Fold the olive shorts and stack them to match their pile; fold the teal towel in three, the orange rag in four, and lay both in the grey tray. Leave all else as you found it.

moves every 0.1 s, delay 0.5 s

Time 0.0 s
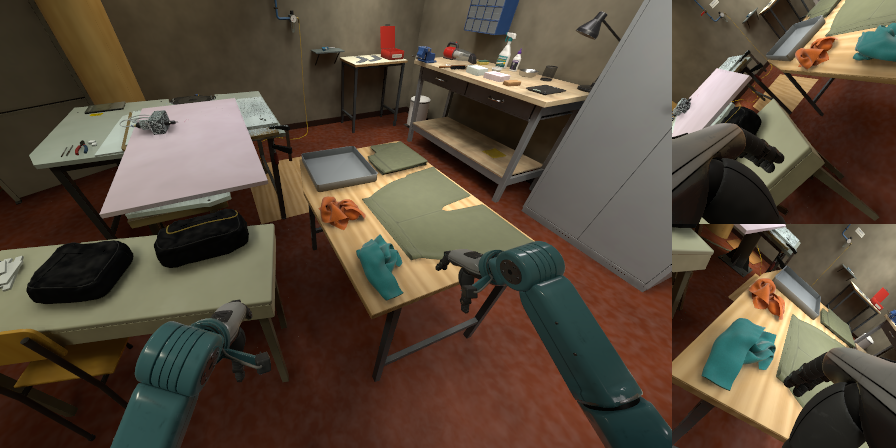C541 R570630344500600500482500598096t515488623i521606624m504606625e597604256 L456627307500600500518500402096t515512623i521394624m504394625e437615224 E491542

hold
E491500
E467500
E433501
E401501
E378501
E369501
E376501
E399501
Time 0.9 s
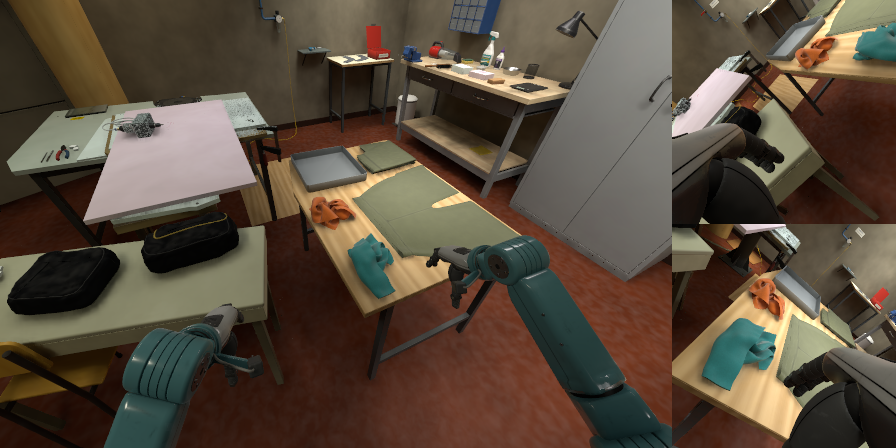C541 R556630351500600500471500596096t515488623i521606624m504606625e593604267 L447627301500600500529500404096t515512623i521394624m504394625e438615217 E484542

E434501
hold
hold
hold
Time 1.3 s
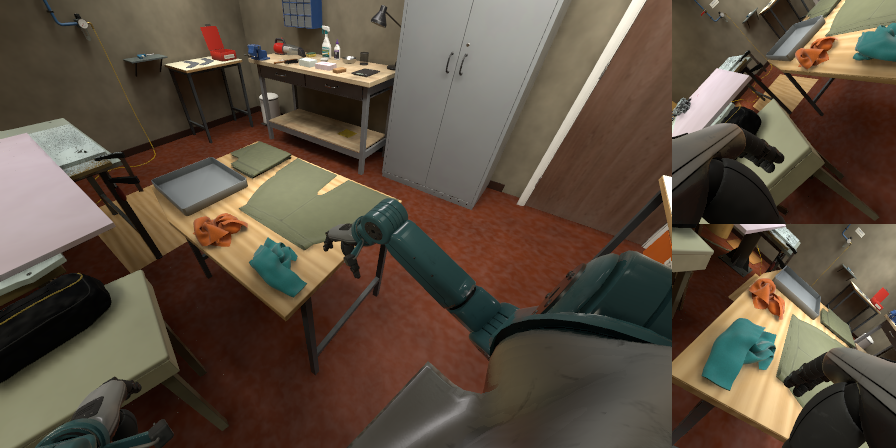C542 R486630361500600500426500567096t515488623i521606624m504606625e561604308 L418627263500600500574500432096t515512623i521394624m504394625e453614185 E453542

hold
hold
hold
hold
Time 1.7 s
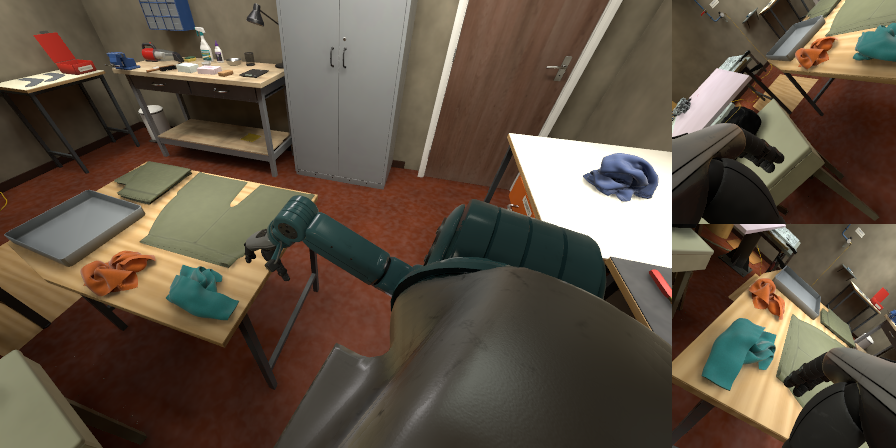C542 R457629353500600500413500549096t515488623i521606624m504606625e542604319 L412627243500600500587500451096t515512623i521394624m504394625e464614175 E440542

B500496502
B500487505
B500475510
B500463514
B501453518
B501446521
B501440524
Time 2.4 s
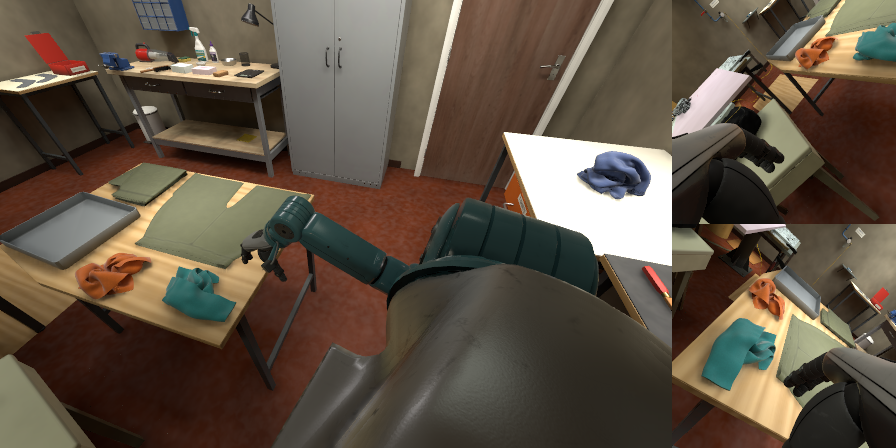C542 R456629354500600500413500549096t515488623i521606624m504606625e542604320 L412627243500600500587500451096t515512623i521394624m504394625e465614176 E440542

B502436526
B502435526
B502436525
B501439524
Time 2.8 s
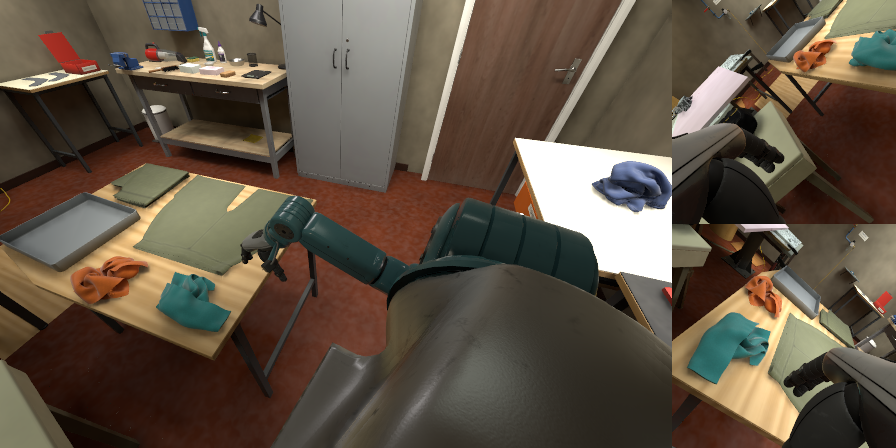C542 R456629353500600500413500549096t515488623i521606624m504606625e542604322 L412627243500600500587500451096t515512623i521394624m504394625e466614177 E440542

B501445522
B501452519
B501461516
B500472512
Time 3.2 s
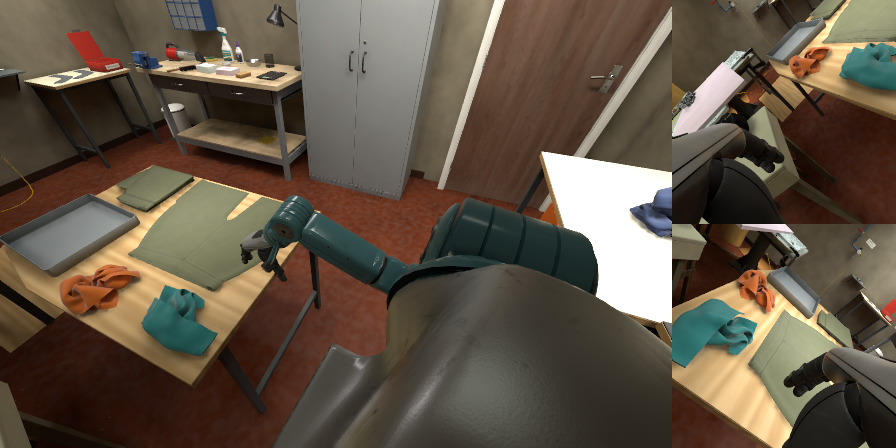C542 R456629353500600500413500549096t515488623i521606624m504606625e542604322 L412627243500600500587500451096t515512623i521394624m504394625e466614177 E440542

B500484507
B500494502
B500495500
B500490500
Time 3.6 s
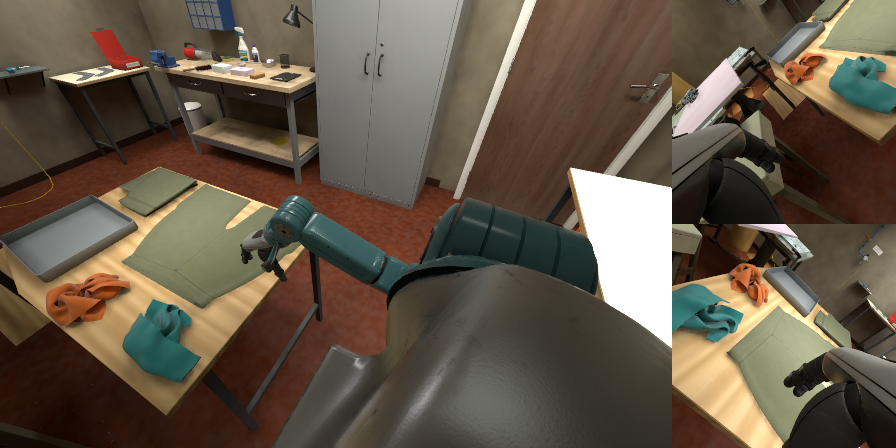C542 R456629353500600500413500549096t515488623i521606624m504606625e542604320 L412627242500600500587500451096t515512623i521394624m504394625e465614176 E440542

B501481500
B501473500
B501466500
B501460500
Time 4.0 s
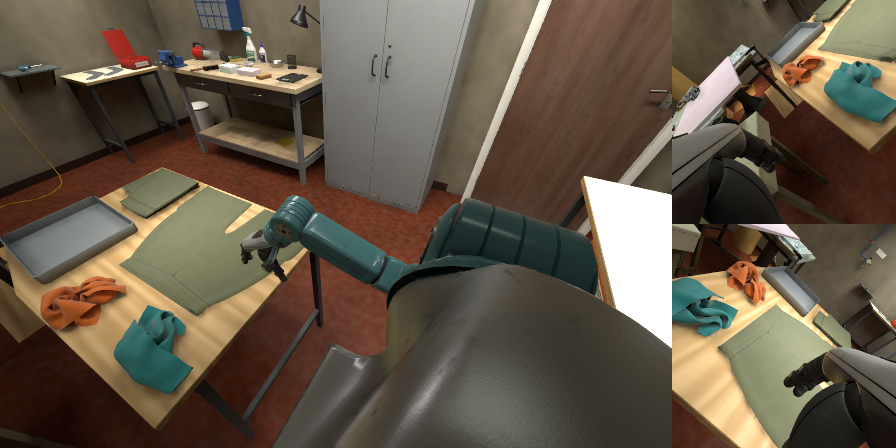C542 R456629353500600500413500549096t515488623i521606624m504606625e542604319 L412627243500600500587500451096t515512623i521394624m504394625e464614175 E440542

B502454500
B502449500
B502444500
B502440500
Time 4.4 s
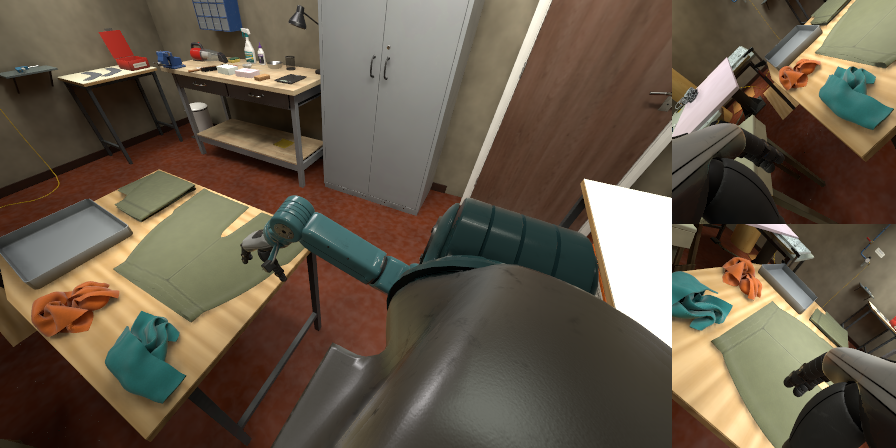C542 R456629353500600500413500549096t515488623i521606624m504606625e543604321 L412627243500600500587500451096t515512623i521394624m504394625e465614177 E440542

B502436500
B502433500
B502431500
B502430500
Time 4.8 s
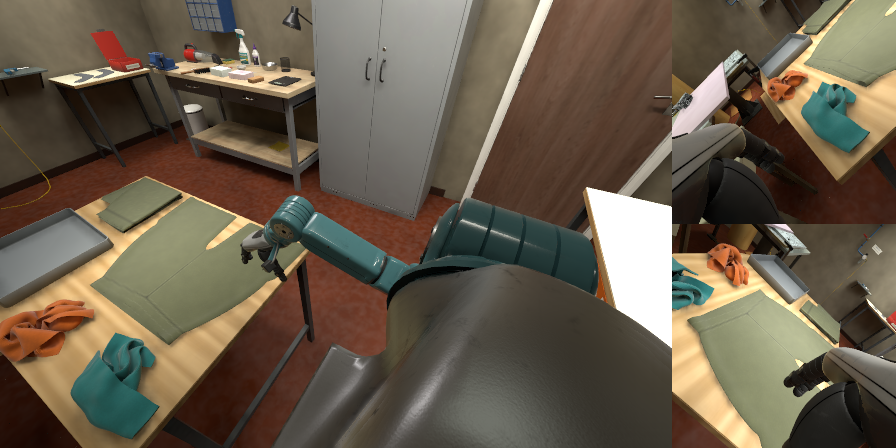C542 R456629353500600500413500549096t515488623i521606624m504606625e543604322 L412627243500600500587500451096t515512623i521394624m504394625e466614178 E440542

B502429500
B502428500
B502428500
B503430500
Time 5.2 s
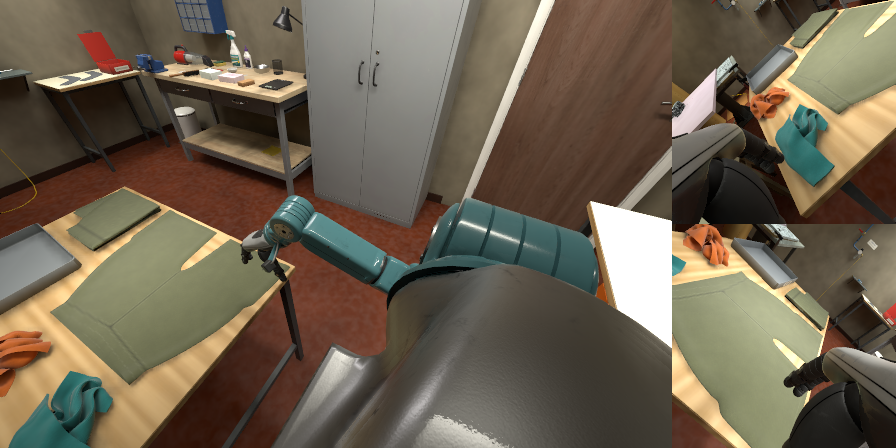C542 R456629353500600500413500549096t515488623i521606624m504606625e544604322 L412627243500600500587500451096t515512623i521394624m504394625e466614178 E440542

B503432500
B502435500
B502439500
B502443500
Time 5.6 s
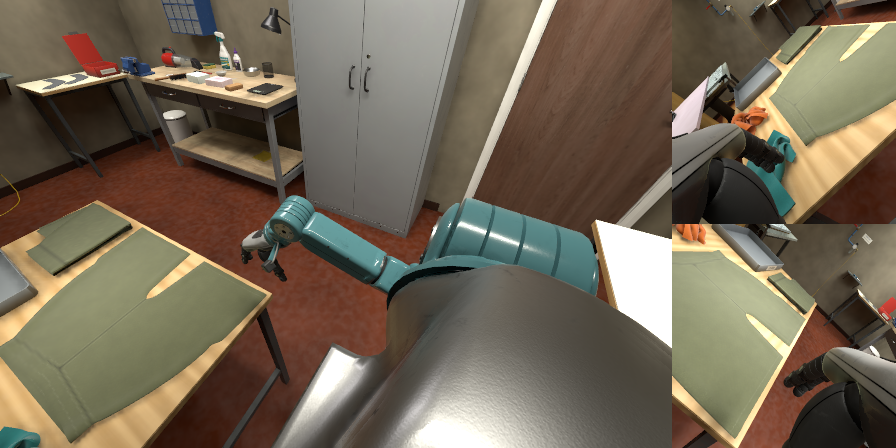C542 R456629353500600500413500549096t515488623i521606624m504606625e544604322 L412627243500600500587500451096t515512623i521394624m504394625e466614178 E440542

B501448500
B501453500
B501458500
B501464500
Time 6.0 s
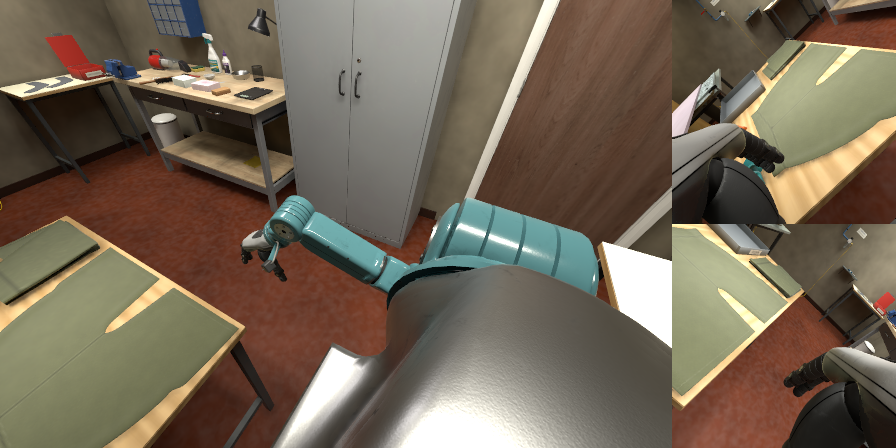C542 R456629353500600500413500549096t515488623i521606624m504606625e541604319 L412627243500600500587500451096t515512623i521394624m504394625e464614175 E440542

B501471500
B501479500
B501486500
B500493500
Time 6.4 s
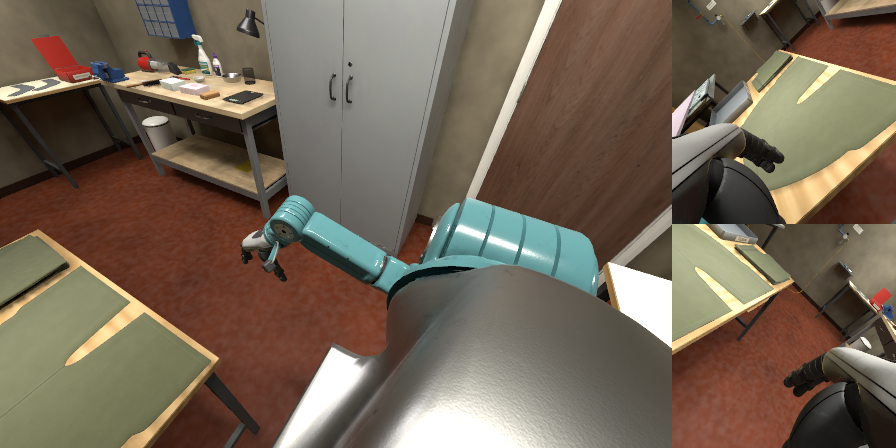C542 R456629353500600500413500549096t515488623i521606624m504606625e542604321 L412627243500600500587500451096t515512623i521394624m504394625e465614177 E440542

hold
hold
hold
hold
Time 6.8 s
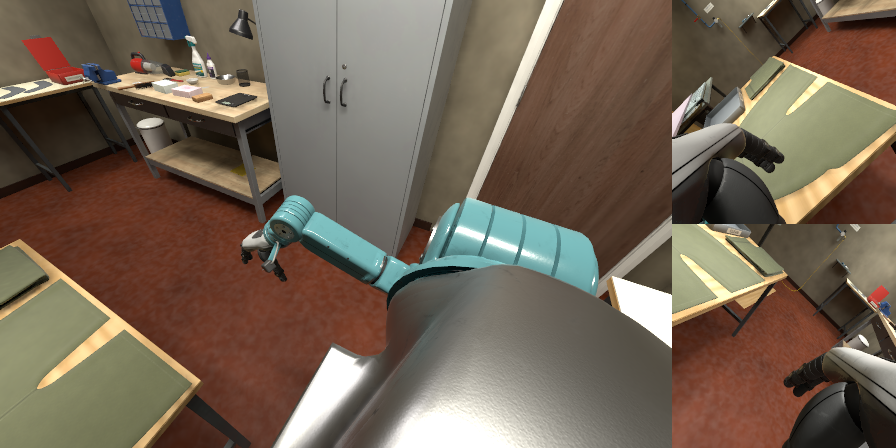C542 R456630353500600500413500549096t515488623i521606624m504606625e542604319 L412627243500600500587500451096t515512623i521394624m504394625e464614175 E440542

hold
hold
hold
E508501
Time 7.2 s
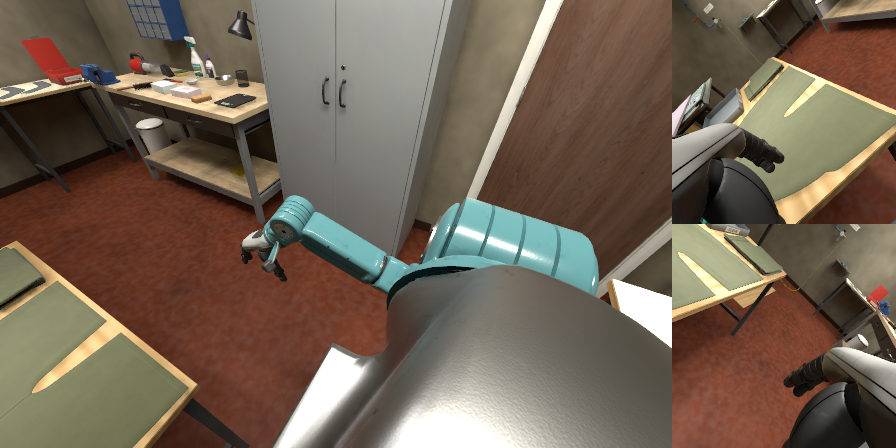C542 R456629353500600500413500549096t515488623i521606624m504606625e542604319 L412627243500600500587500451096t515512623i521394624m504394625e464614175 E440542

E531506
E563514
E597521
E623527
E638530
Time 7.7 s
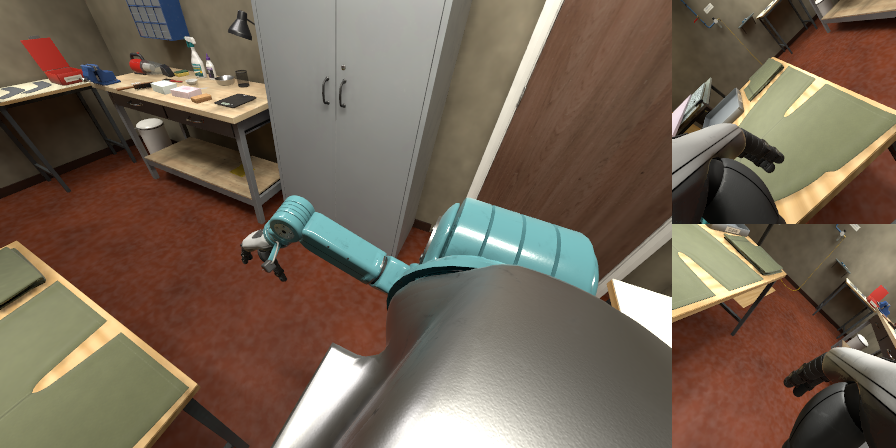C542 R456629353500600500413500549096t515488623i521606624m504606625e542604319 L412627243500600500587500451096t515512623i521394624m504394625e464614175 E440542

E639530
E627527
E602522
E568515
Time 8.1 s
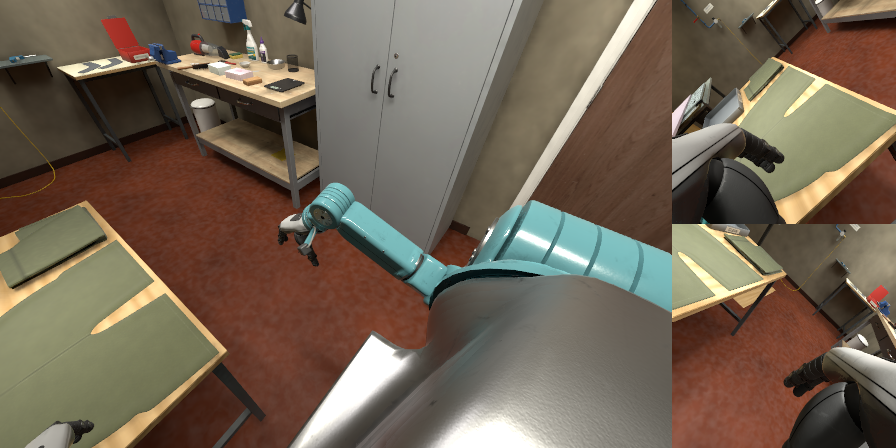C545 R493628362500600500430500571096t515488623i521606624m504606625e566603305 L420626268500600500570500429096t515512623i521394624m504394625e451613189 E456546

hold
hold
hold
hold
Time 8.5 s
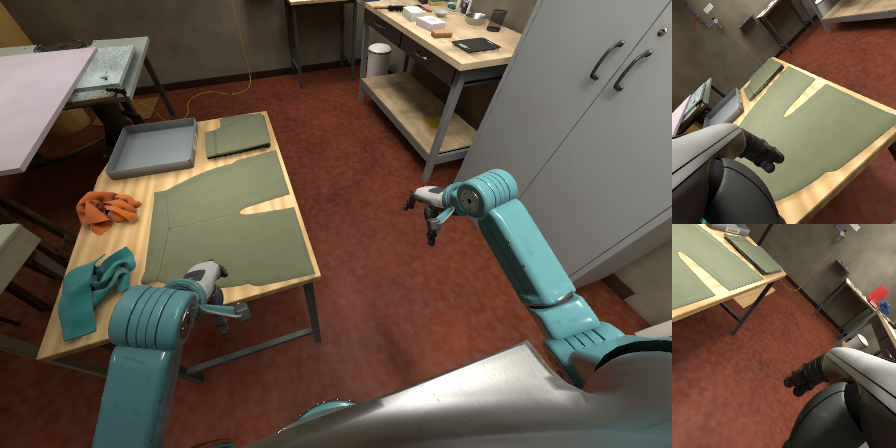C553 R568626347500600500481500598096t515488623i521606624m504606625e597600260 L455623309500600500519500402096t515512623i521394624m504394625e437611226 E490553

hold
hold
hold
B503502501
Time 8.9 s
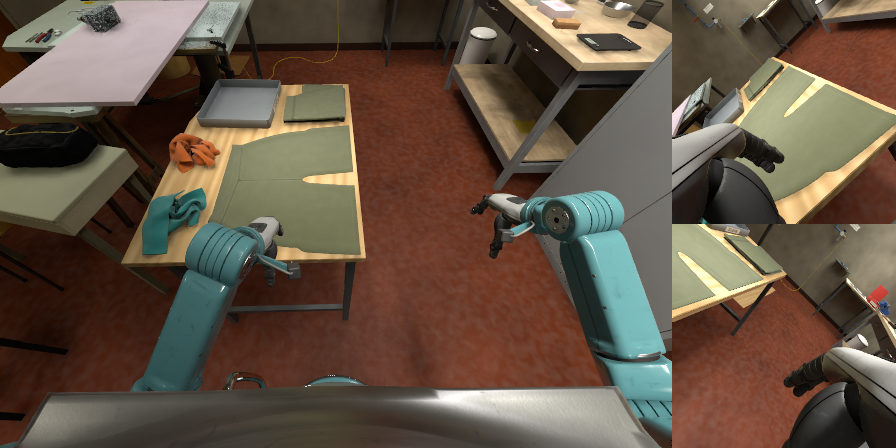C555 R587625335500600500498500600096t515488623i521606624m504606625e600600244 L469623317500600500502500400096t515512623i521394624m504394625e437610238 E500555

B512506504
B524511508
B536516512
B545520516
B551523518
B555525520
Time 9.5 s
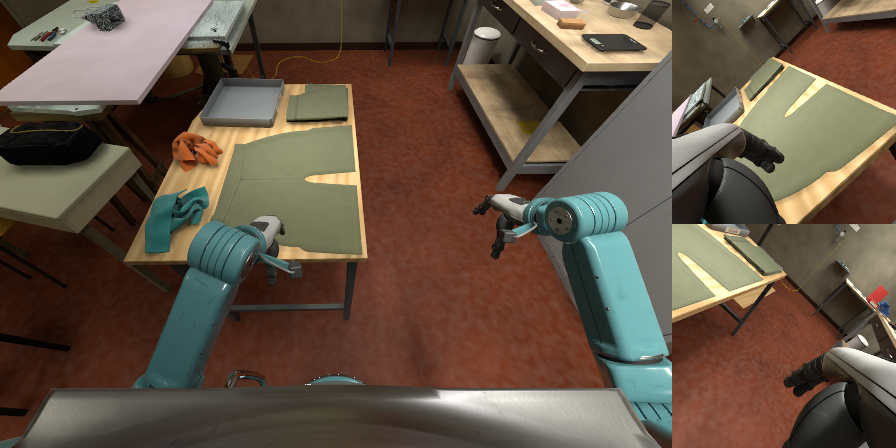C555 R587625335500600500498500600096t515488623i521606624m504606625e600600245 L469622318500600501502501400096t515512623i521394624m504394625e437610239 E500555

B557526520
B556526520
B553524519
B547521516
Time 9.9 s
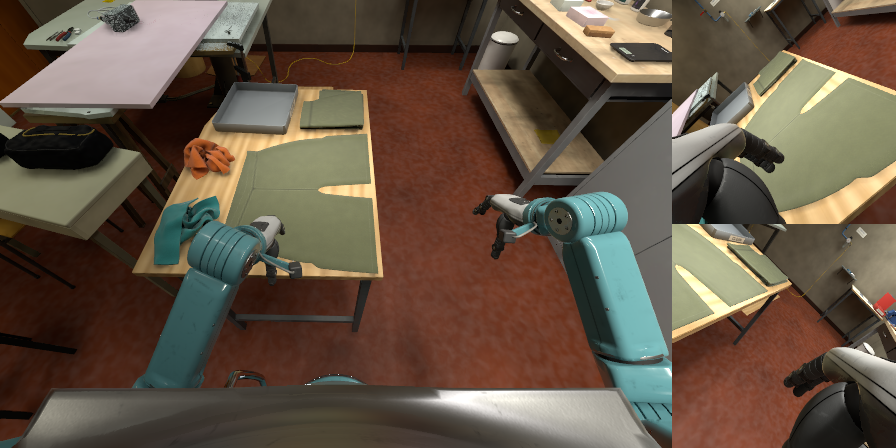C555 R587625335500600500498500600096t515488623i521606624m504606625e600600244 L470623317500600500502500400096t515512623i521394624m504394625e437610238 E500555

B538517513
B528513510
B517508506
hold
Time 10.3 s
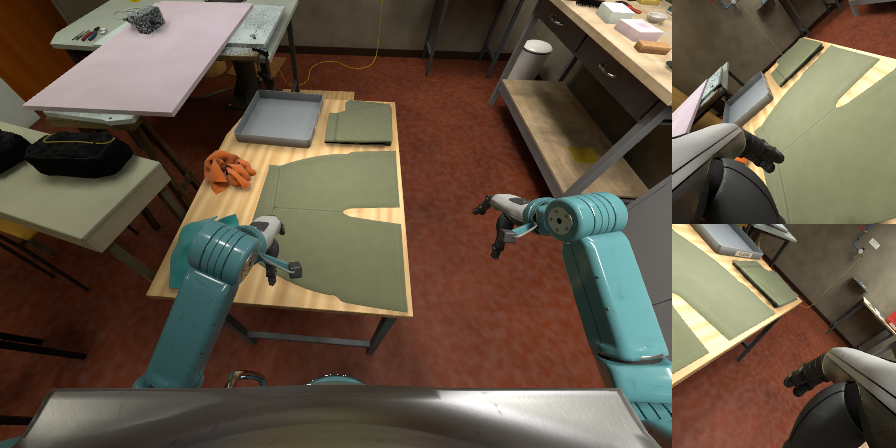C555 R587625335500600500498500600096t515488623i521606624m504606625e601600243 L470623317500600500501500400096t515512623i521394624m504394625e437610238 E500555

hold
hold
hold
hold
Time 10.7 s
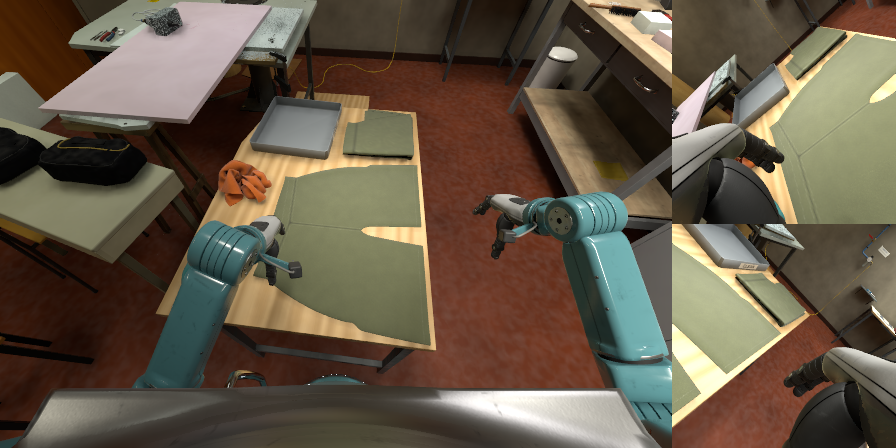C555 R587625335500600500498500600096t515488623i521606624m504606625e601600243 L470623317500600500501500400096t515512623i521394624m504394625e437610238 E500555

hold
hold
R491500490t500504501i500497501m500496500 L497502503t500497501i500503501m500504500e494499503
R482501480t500509501i500491501m500491500 L493505507500501500500t500491501i500509501m500509500e486498505
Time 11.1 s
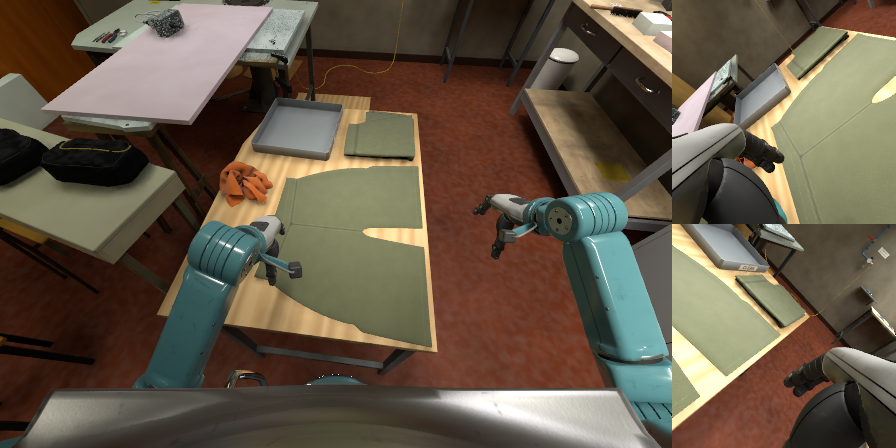C555 R587625335500600500498500600096t515488623i521606624m504606625e600600244 L470623317500600500501500400096t515512623i521394624m504394625e437610238 E500555

R473504470t500511501i500489501m500488500 L489509509500502500500t500488501i500511501m500512500e479497507
R467506465500499500500t500513500i500488500m500488500 L488512510500503500500t500488500i500512500m500512500e480497505
R466509464t500512500i500489500m500488500 L487515511500503500500t500489500i500511500m500512500
R468512465t500512500i500489500m500488500 L488516512500503500500t500488500i500511500m500512500
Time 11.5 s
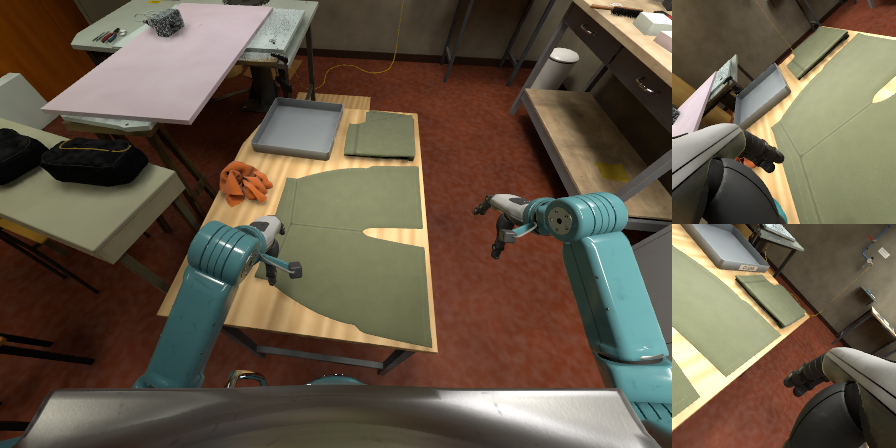C555 R586625334500600500498500600096t515489623i521605624m504606625e600600242 L469623318500600500501500400096t515512623i521395624m504395625e436610239 E500555

R471514467500499500500t500513500i500489500m500488500 L488517511500503500500t500486500i500511500m500512500
R473516470t500512500i500489500m500488500 L488519510t500488500i500511500m500512500
R476519472499499500500t500503500i500499500m500499500 L489521509500502500500t500497500i500502500m500501500
R478520474t501513498i500492499m500496499 L489522508500503500500t501487498i500509499m500504499
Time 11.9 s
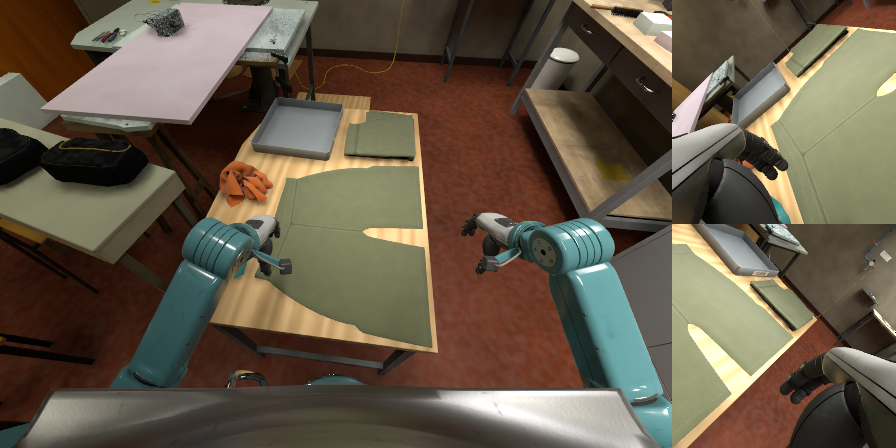C555 R574627320500600500497500600072t515504624i521590626m504591625e595603230 L464628322500600500498500400073t515497624i521410626m504409625e429608241 E500555

R481521477500499501500t500501500i500496500m500497500 L490522508501503500500t500499500i500504500m500503500
R483522480t500504500m500497500 L490523507501503499500i500502500m500501500
R486524482500499500500t501514497i500489498m500493499 L490524506500503499500t500490498i500508498m500505499
R488525484t500501500i500498500m500499500 L490525506500502500500t499500500i500499500m500502500
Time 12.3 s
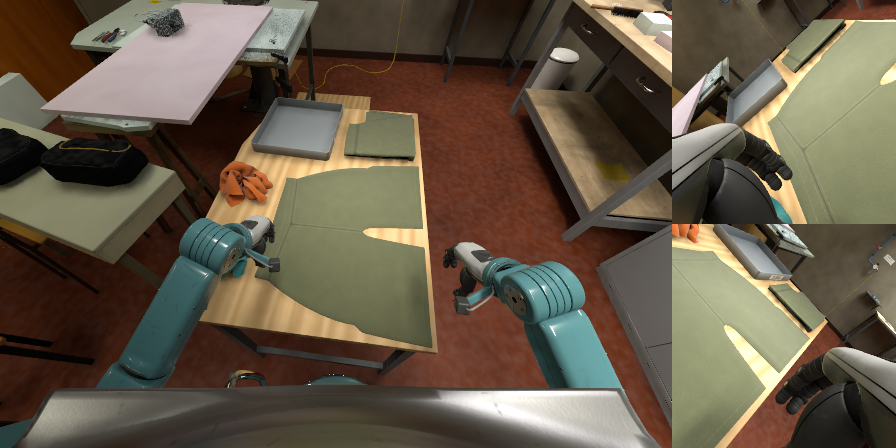C555 R563634306500600500496500600046t515517624i521578626m504578625e589604217 L459636326500600499494499400047t515484624i521422626m504422625e425608241 E500555

R491527487500499500500t499496500i500502500 L491527506t500501500i500499500
R493530489t499491502 L492528505500501500500m500499501
R495532492 L493527504
R497531494 L494525503
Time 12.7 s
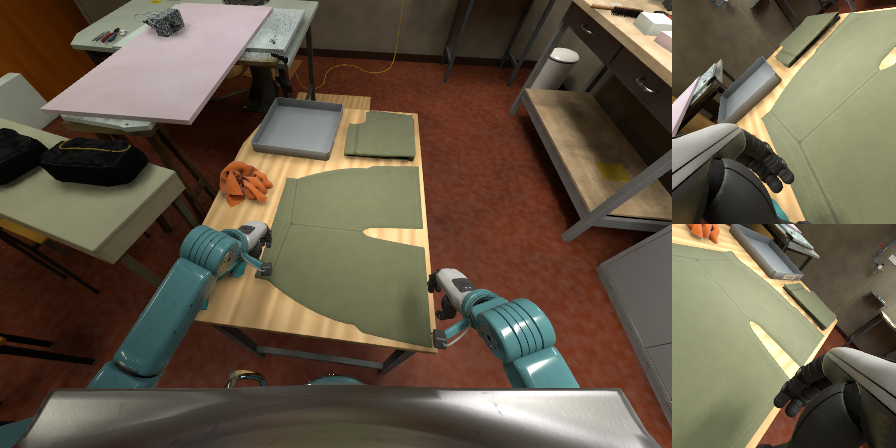C555 R555643297500600500495500600035t516524624i521572625m504575625e584602206 L455646329500600500490500401039t515480624i521427625m504424625e421607240 E500555

R498526496t500499500 L496521502
R499519498 L497516502
R500510499 L499508501
L500502500
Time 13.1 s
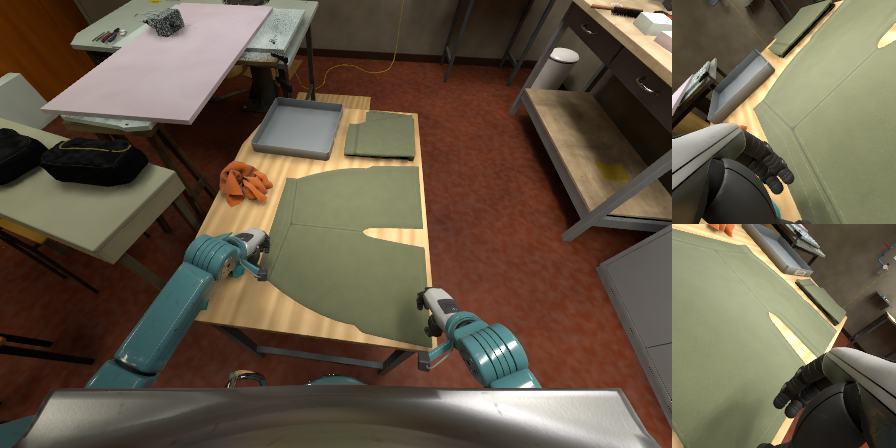C555 R552657292500600500494500600040t515520625i521574625m504574625e581601201 L451658332500600499488499401040t515480624i521426625m504426625e421607240 E500555

hold
R500500500
L500501500
R500502500 L500503500
